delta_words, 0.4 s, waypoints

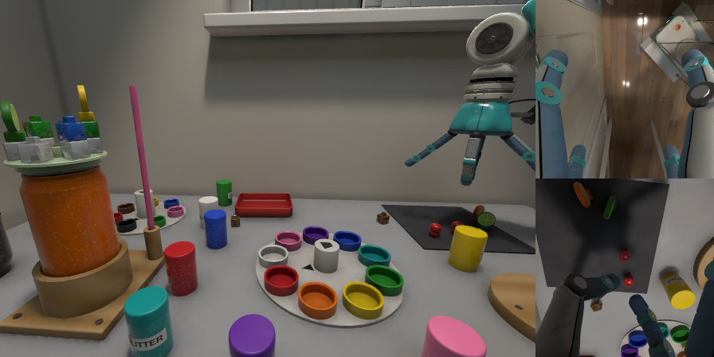R 355 116 415, 0 100 0, -70 0 -72, 18, tips 0 -16 123, 96 0 109, 0 16 123, -96 0 109. L -406 -107 -40, 0 100 0, 74 0 67, 126, tips 0 73 123, 73 0 123, 0 -73 123, -73 0 123. Base. Head -42 16. Camera 234, 0 28 96, 100 0 0

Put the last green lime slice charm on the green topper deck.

R right 70 down 56 away 20 ccw 1 close 1t500501500i499500500m500499500r499500500 L right 0 B500500500
